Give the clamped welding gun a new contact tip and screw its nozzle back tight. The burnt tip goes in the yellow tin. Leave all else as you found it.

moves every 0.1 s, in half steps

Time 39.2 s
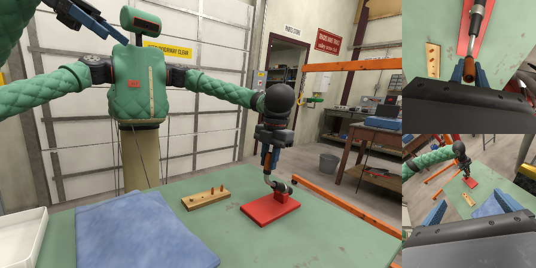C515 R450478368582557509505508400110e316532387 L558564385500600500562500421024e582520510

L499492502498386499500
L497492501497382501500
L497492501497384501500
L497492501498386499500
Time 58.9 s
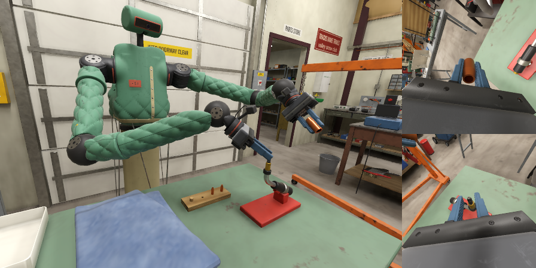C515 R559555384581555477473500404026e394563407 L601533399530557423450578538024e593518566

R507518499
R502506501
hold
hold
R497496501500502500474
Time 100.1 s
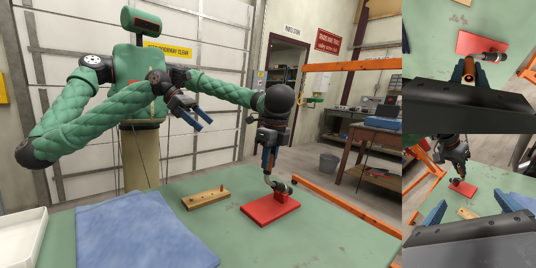C515 R507533393578558475470499405109e356566400 L558564385500600500588500548024e582519509

L498496499498618499500
L498496499498616499500
L496496498498616499500
L496496498498616499500
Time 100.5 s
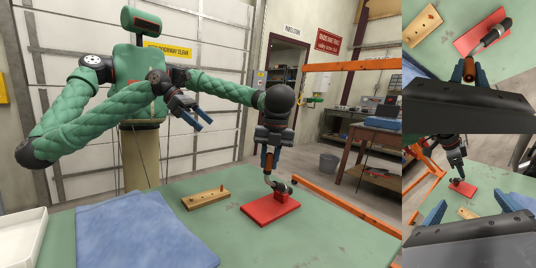C515 R507533393578558475470499405109e356566400 L558564385500600500594501467024e583516509

L496496498498618499500
L498496499498618499500
L498496499498618499500
L498496499498616499500
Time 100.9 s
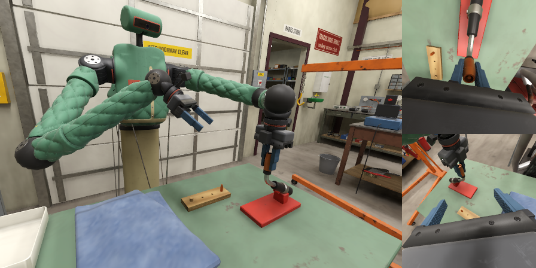C515 R507533393578558475470499405109e356566400 L558564385500600501538501408024e584514509

L496496498498618499500
L496496498498618499500
L498496499500620500500
L498496499500612500500
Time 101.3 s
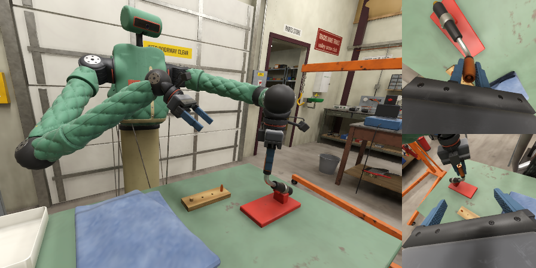C515 R507533393578558475470499405109e356566400 L558564385500600501459501409025e584511509

L498496499498574499500e496490485
L496496498500530500500
L496496500500510500500
hold
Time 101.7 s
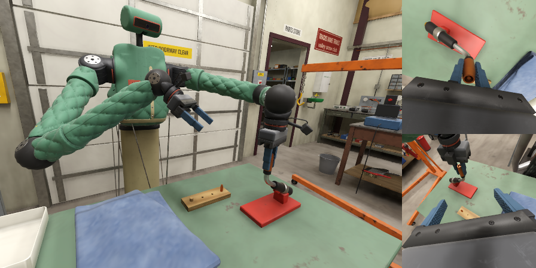C515 R507533393578558475470499405109e356566400 L558564385500600501432500427025e584510509

L496496500498504499525
hold
L497496501500502500500
hold
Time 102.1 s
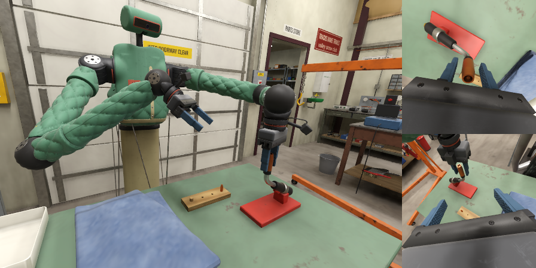C515 R507533392578558475470499405109e356566400 L558564385500600500431500427050e584510509

L497494503500500500540
L497476503500500500540
L497456501501500498539
L497434501
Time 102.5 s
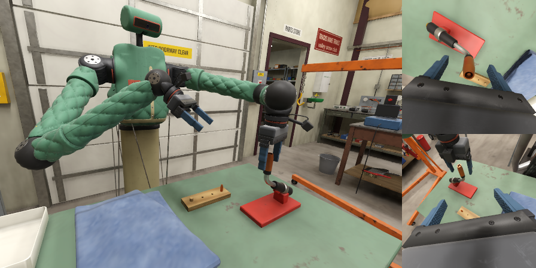C515 R507533393578558475470499405109e356566400 L558560385500600501431500427090e585508509

L495422502498500499500
L496426505488500497500
L497440507476500494500
L497452521468500492500
